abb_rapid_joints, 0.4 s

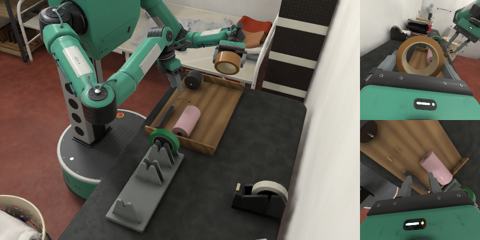R joints 79 31 -82 129 -117 97 31, 467 -62 151, 33 4 -94, 84 -46 28, 42. L joints 17 27 -6 106 -78 66 -57, 580 161 178, 28 -96 -8, -96 -28 -1, 103. Torso joints 549. Camera 1031 -1030 992, -36 64 -67, 86 51 3
T_ROB_R: MoveAbsJ [78.6,30.9,-82.1,128.7,-116.5,97.0,31.0], vmax, fine, tool0;
T_ROB_R: g_MoveTo 41.9;
T_ROB_L: MoveAbsJ [17.1,27.0,-5.6,106.4,-77.8,66.4,-56.7], vmax, fine, tool0;
T_ROB_L: g_MoveTo 103.1;
Set_torso [548.7];

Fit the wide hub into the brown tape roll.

T_ROB_R: MoveAbsJ [80.1,19.3,-86.1,124.6,-117.8,97.7,22.6], vmax, fine, tool0;
T_ROB_L: MoveAbsJ [12.7,21.6,3.8,102.7,-63.1,68.5,-67.2], vmax, fine, tool0;
T_ROB_L: g_MoveTo 93.1;
